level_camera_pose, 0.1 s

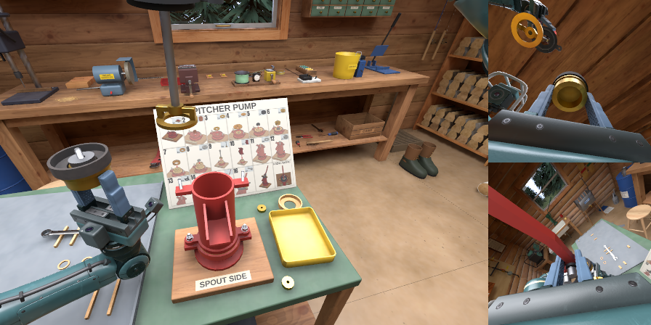R -84 -79 352, -92 34 -17, 0 46 89, 21. L -229 205 262, 0 -100 0, -95 0 30, 58. Base. Head -11 34. Camera 507, 0 57 82, 100 0 0
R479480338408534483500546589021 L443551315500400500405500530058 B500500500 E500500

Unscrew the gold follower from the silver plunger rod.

R485487341407533485505554584000 L443550315500400500405500530048
